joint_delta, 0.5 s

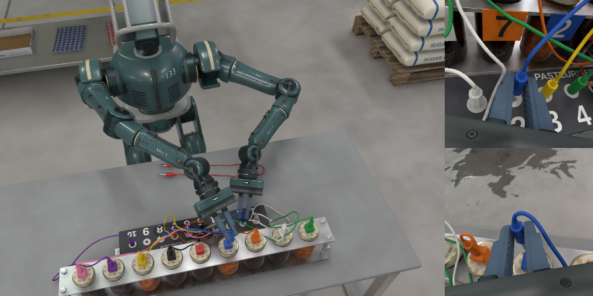R joints 104 -13 -116 35 79 -36 52, 741 108 1044, 83 25 -49, 28 -96 0, 14. L joints 80 55 -92 103 35 -32 56, 616 189 906, 80 -34 -50, -39 -92 0, 13. Torso joints 319. Base. Camera 1261 -49 2050, -63 16 -76, 26 97 -1

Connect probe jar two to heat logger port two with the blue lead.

R527540469604451506600486 L499498498497501501499487 B500500500
